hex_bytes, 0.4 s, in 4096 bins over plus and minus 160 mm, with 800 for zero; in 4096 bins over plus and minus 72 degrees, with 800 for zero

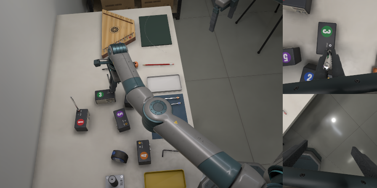R 363 914 946, 0 100 0, 77 0 64, 128. L -188 1055 656, -22 97 -8, -34 0 94, 9. Camera 1126, -4 86 51, 100 4 0

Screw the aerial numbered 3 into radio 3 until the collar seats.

7FA8007FC80080080000080F7B78136F0805C8DFFF
